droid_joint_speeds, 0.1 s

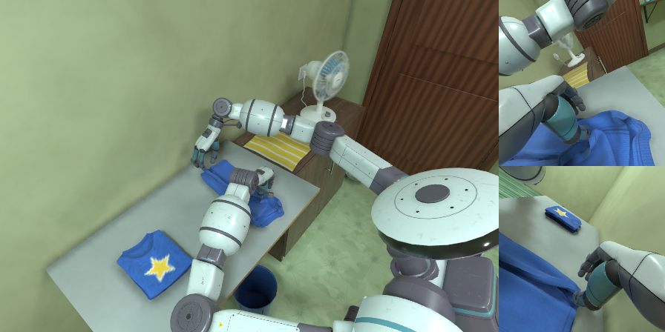R joints 121 32 -74 51 -64 77 117, 952 -188 80, 1 11 -99, 18 98 11, 36, tips 22 30 153, 30 86 154, 6 87 154. L joints 109 21 -72 102 80 -56 -6, 671 -218 40, 3 -19 -98, -14 97 -19, 37, tips 22 -29 153, 30 -87 154, 6 -87 154. Torso joints 287. Camera 267 518 970, 40 -61 -69, -84 -54 0

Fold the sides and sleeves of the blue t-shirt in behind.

[0.03, 0.10, 0.02, 0.14, 0.00, -0.02, 0.08, 0.70, 0.000, 0.000, 0.000, 0.000, 0.000, 0.000, 0.000, 0.000, 0.000, 0.03, -0.14, -0.01, -0.13, 0.09, -0.08, -0.13, 0.69, 0.000, 0.000, 0.000, 0.000, 0.000, 0.000, 0.000, 0.000, 0.000, 0.000]
